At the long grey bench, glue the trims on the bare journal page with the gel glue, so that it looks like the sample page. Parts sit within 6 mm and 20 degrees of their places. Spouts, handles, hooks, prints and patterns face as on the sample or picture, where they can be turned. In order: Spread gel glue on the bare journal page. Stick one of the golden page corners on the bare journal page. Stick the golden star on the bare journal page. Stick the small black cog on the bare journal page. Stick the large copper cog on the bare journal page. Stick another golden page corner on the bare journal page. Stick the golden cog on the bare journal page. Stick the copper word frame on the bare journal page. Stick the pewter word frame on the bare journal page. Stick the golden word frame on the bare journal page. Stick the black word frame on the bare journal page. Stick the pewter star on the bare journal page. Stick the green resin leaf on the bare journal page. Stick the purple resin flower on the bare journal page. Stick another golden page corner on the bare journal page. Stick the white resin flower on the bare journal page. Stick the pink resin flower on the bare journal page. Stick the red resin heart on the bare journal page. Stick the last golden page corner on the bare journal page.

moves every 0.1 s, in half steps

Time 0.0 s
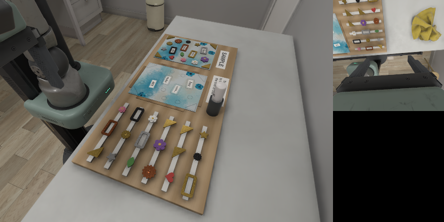C551 R453553290500600500466500406110e411503370

R500500500500500500460
R504502502500500500460
R510504507500500500460
R529510519500500500480
R551518532
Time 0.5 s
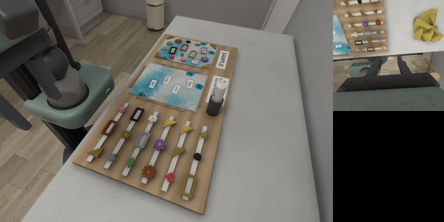C551 R458555293500600500466500406050e411503370

R568526543
R576530549
R582530552
R583532552
R582532552
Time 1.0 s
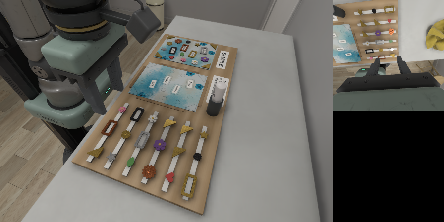C551 R480563306500600500466500406050e416503371

R580530551
R580530551
R582530552
R582530552
R582530552
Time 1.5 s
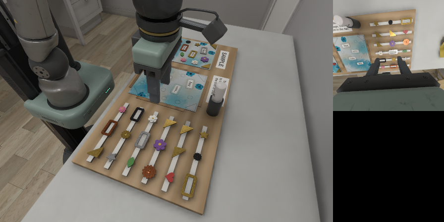C551 R500571319500600500466500406050e427505372

R582532552
R582532552
R581530553
R580530551
R582532552
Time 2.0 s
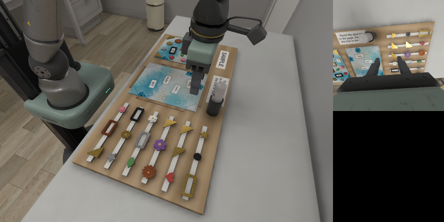C551 R525581335499600500466500406050e443511374

R582532552e563532518
R576530549
R570526544
R553520533
R530512520
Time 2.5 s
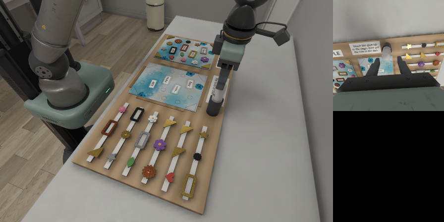C551 R542587346500600500466500406050e458520377

R513504509
hold
hold
hold
R500506500
R500516500
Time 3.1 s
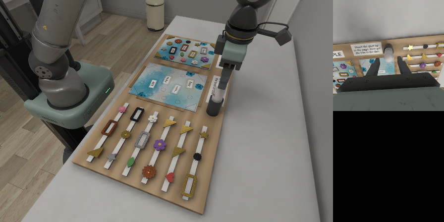C551 R544588347500600500466500406050e459521378

R500534500
R500550500
R500556500
R500548500
R500530500
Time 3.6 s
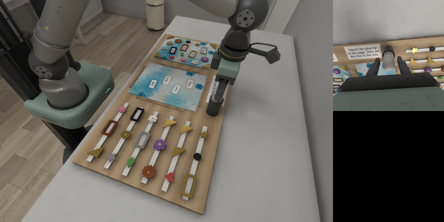C551 R544600347500600500466500406050e461522378

R500514500
hold
hold
R500500500500500500476
hold
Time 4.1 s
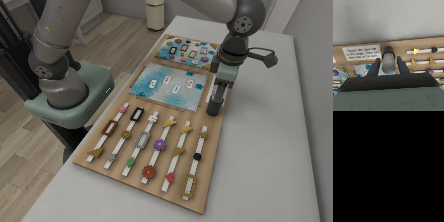C551 R544602347500600500466500406032e462522378

hold
hold
R500498500
R500490500500500500493
R500480500500500500504
R500460500
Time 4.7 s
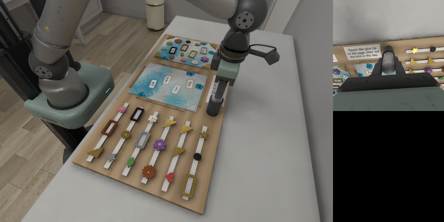C551 R544599347500600500466500406031e461522378

R500442500
R498438499
R498450504
R498472526
R498490550
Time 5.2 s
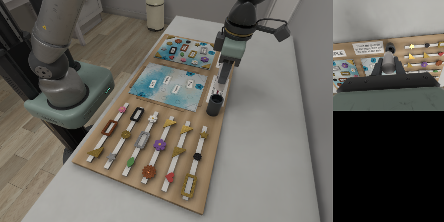C551 R544587351500600500465500406031e459520378

R494498571
R495502582
R494516589
R493528590e488494539
R493536590
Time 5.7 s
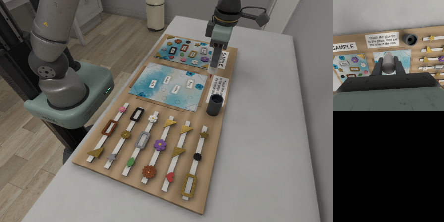C551 R542591374500600500466500406031e454517387

R494542589
R496546576
R496542563
R497530537
R497516514
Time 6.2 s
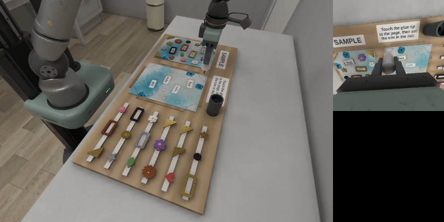C551 R541601390500600500466500406031e454518394

R501508503
hold
R500500500
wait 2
R500506500
R500514500
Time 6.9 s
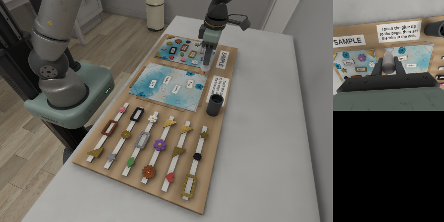C551 R541602391500600500466500406031e455518394

R500516500
R500512500
R498500499
R492488498
R467482490
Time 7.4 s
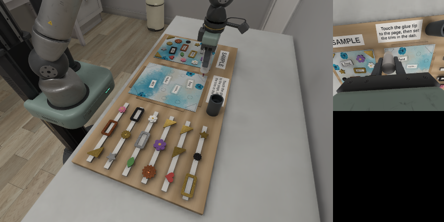C551 R541604390500600500466500406031e454518394

R444486483
R442496482
R457508488
R477516493
R492516498
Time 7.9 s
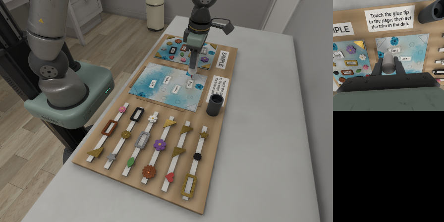C551 R529604387500600500466500406031e444512391

R499504502
R496488504
R480482517
R466486528
R465498530
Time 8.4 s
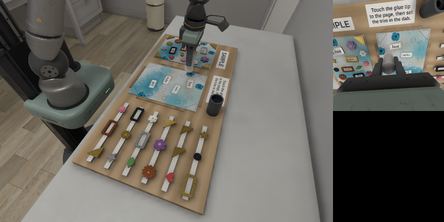C551 R524602391500600500466500406031e440510391

R474508521
R487514513
R496514504
R497504501
R492488503
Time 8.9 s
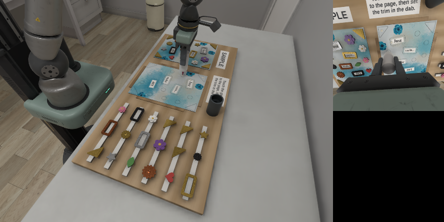C551 R521605394500600500466500406031e438509391

R472482515
R454488526
R452498525
R463508520
R480516513
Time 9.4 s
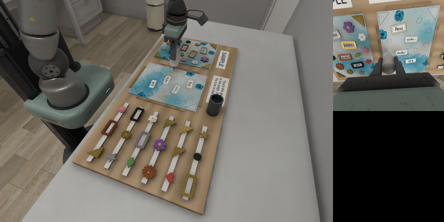C551 R511603399500600500466500406031e429506390

R494516504
R501502498
R498486495
R491482482
R485488468
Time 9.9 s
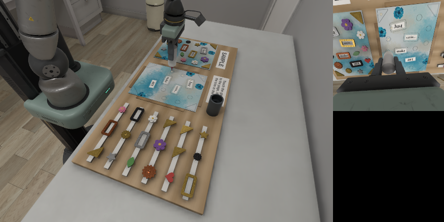C551 R509603398500600500466500406031e428505389

R485498468
R487508476
R495516487
R498516495
R499502502
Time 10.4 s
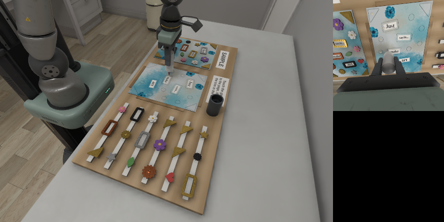C551 R507605392500600500466500406031e426505387

R495486506
R476482522
R460488536
R461498539
R471508528
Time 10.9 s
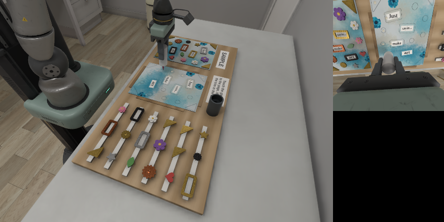C551 R500603399500600500466500406031e420503385

R484516514
R496516504
R499512502
hold
hold
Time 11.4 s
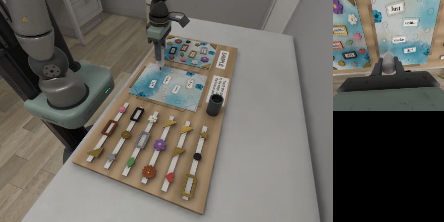C551 R498605401500600500466500406031e420503386

hold
R499492502
R493484505
R472482524
R455488542
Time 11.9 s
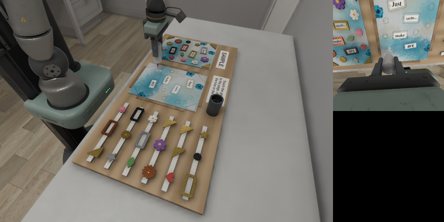C551 R493603405500600500466500406031e417503384

R455498542
R464508531
R480514517
R494516504
R501504498
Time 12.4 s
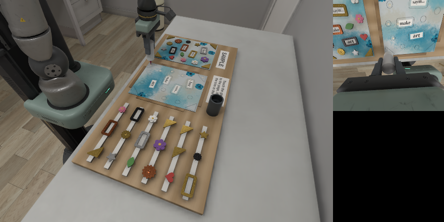C551 R487605410500600500466500406031e413502383

R500488491
R499482462
R498486432
R498498432
R498508450
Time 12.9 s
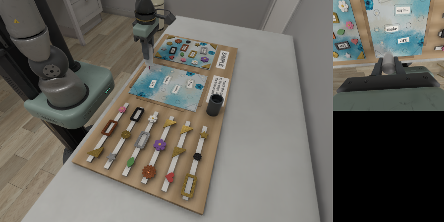C551 R487603398500600500466500406031e409502380

R500514473
R498516490
R498504499
R496488494
R482482469
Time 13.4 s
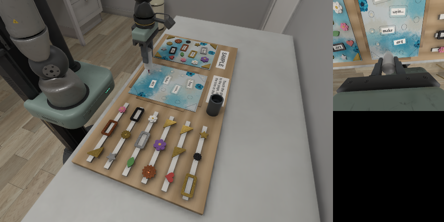C551 R486603394500600500466500406031e408502379

R469486445
R469498445e463502471
R478510458
R488516479
R495514493
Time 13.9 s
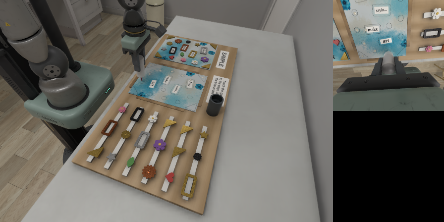C551 R480605383500600500466500406031e401502374

R499502497
R497488492
R483484467
R468488444
R468496444
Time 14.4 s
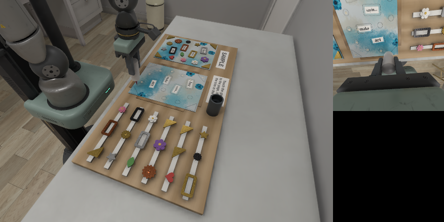C551 R475602375500600500466501406031e395503371

R477508457
R489516477
R496516494
R502502501
R510486498
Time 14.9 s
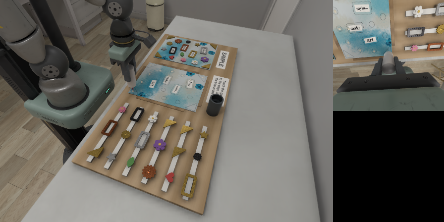C551 R473604370500600500466500406031e393503370

R543482490
R571488484
R571500484
R554508486
R530516493
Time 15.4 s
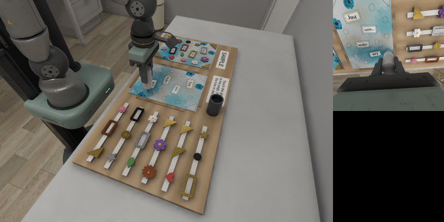C551 R488604366499600500466500406031e408502376

R510516498
R499502502
R497488505
R498482521
R502486537
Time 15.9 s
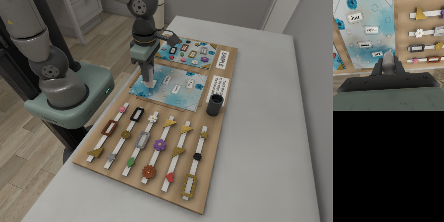C551 R488603370500600500466500406031e409502377

R504498538
R502508528
R500516513
R500518504
hold
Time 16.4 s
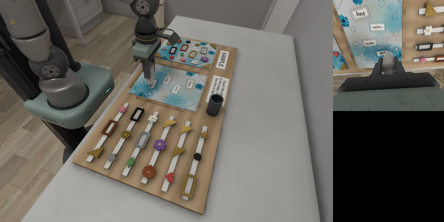C551 R489605375500600500466500406031e410502378

hold
R500502500
hold
R500500500
R503492499
R507484499
R529484495
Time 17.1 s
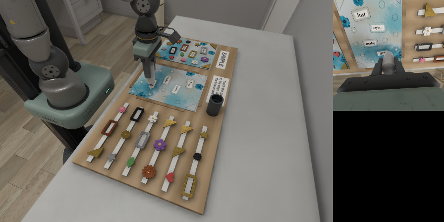C551 R490604375500600500466500406031e410502378

R554488491
R555498492
R539508493
R521514495
R508516497
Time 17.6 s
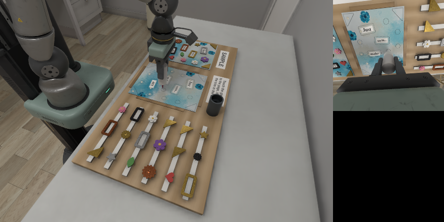C551 R501604373500600500466500406031e421504382

R501502498
R501488494
R501482471
R503488453
R503498453
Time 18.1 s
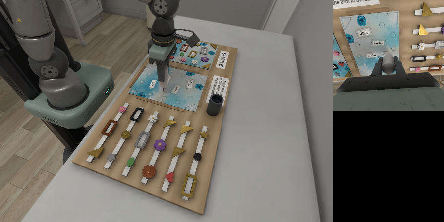C551 R501602367500600500466500406031e421504381

R503508463
R501516480
R501516494
R502502501
R504488504
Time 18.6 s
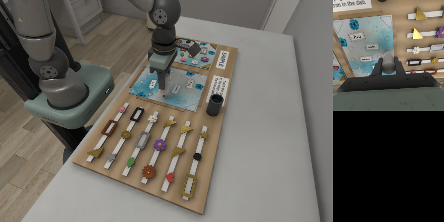C551 R502605362500600500466500406031e424504381

R522482518
R539486528e527508522
R542500528e535510524
R531508522e530508517
R515514510
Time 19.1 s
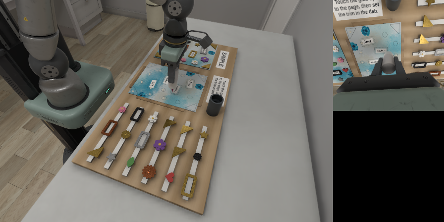C551 R510603367500600500466500406031e430506385

R504516504
R501502498
R502488492
R507484472
R514488453
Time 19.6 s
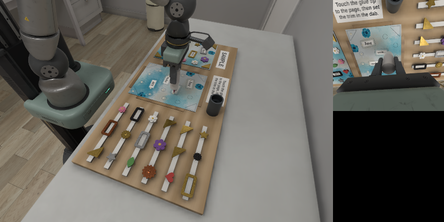C551 R511603365500600500466500406031e432506385

R515498452
R511508463
R505514480
R503516495
R502502501
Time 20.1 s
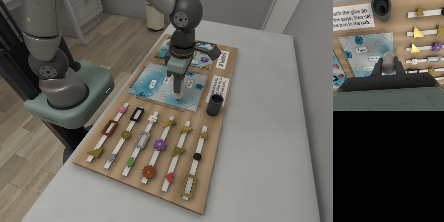C551 R514605357500600500466500406031e437508384

R506488505
R530482517
R554488527
R554500527
R539508520
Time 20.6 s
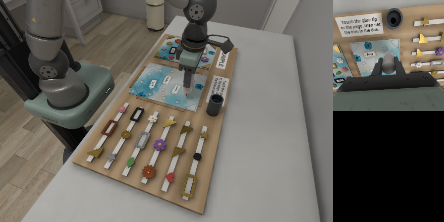C551 R523603362499600500466500406031e443511387

R520514510
R505516503
R500502500
R501488494
R503484468
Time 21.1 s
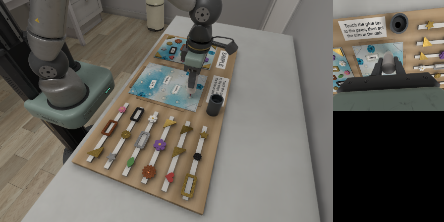C551 R526604362500600500466500406031e445512387

R505488445
R505498445
R502508459
R503514477
R502516492
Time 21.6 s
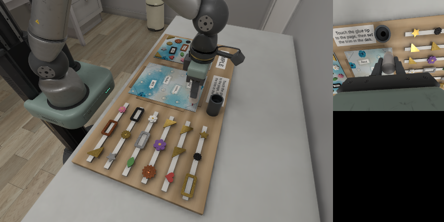C551 R527604351500600500466500406031e449514383

R500512500
hold
hold
R500490500
R500476500
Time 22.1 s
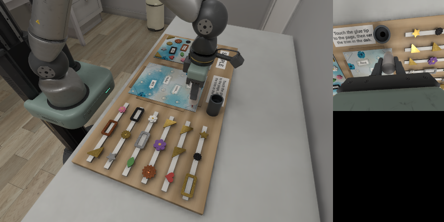C551 R527605351500600500466500406031e449514383

R500452500
R500432500
R503430499e485492504
R512442499
R531466495
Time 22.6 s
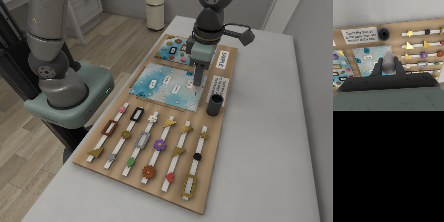C551 R528589351500600500466500406031e445512384

R551488487
R564500487
R563500489
R547500490
R528500494
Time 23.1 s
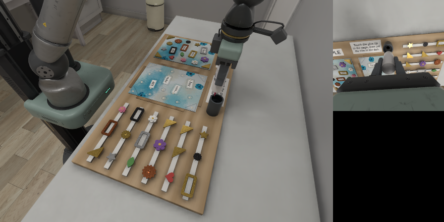C551 R543587347499600500466500406031e459520382

hold
R503500499
R500500500
hold
hold
R500504500
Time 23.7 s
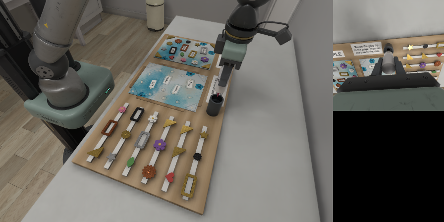C551 R544587347500600500466500406031e461521381

R500512500
R500530500
R500546500
R502554501
R500552500
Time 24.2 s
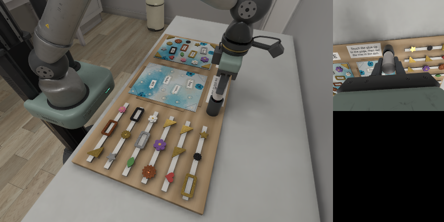C551 R544597347500600500466500406031e462522382

R500536500
R500518500500500500513
R500506500
hold
hold
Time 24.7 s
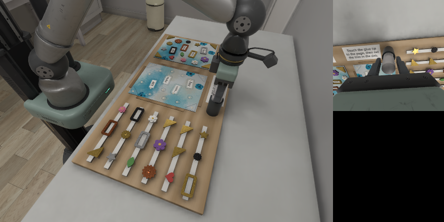C551 R544602347500600500466500406044e463523382

R500498500
R500488500
R500472500
R500456500
R500446500
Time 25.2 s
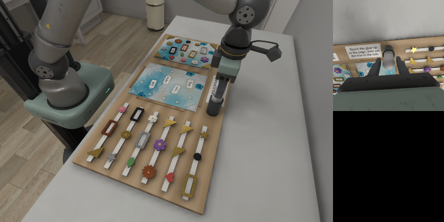C551 R544596347500600500466500406044e462522381

R499446497e492494503
R496452496500496500500e492494503
R484472488500484500500
R468494475500472500491
R455518464500460500500
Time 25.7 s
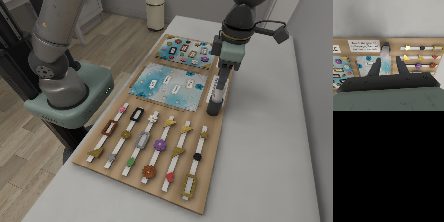C551 R540587344500600500477500403044e458519380

R448536461500454500500
R445554457500452500500
R446568460500452500500
R448576461500454500500
R450576462500454500500
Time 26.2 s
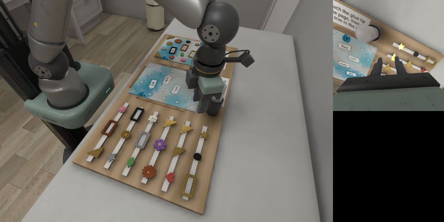C551 R526603333500600500522500402035e451515375

R458570468500462500500
R469560476500474500500
R484542488498486499500
R495522497
hold
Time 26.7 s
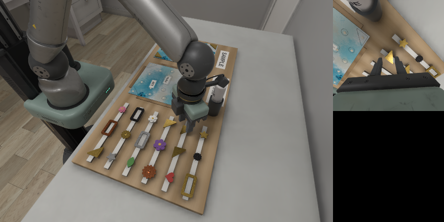C551 R518616328501600500542500409035e451515371

hold
R500500500
hold
hold
R500508500
R501516498
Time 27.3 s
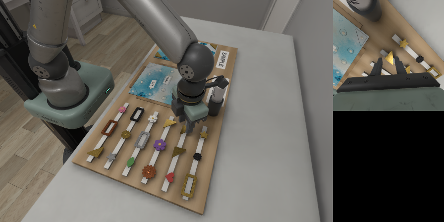C551 R519617328501600500542499409035e451515371

R501518498
R502516501
hold
R500504500500500500485
hold
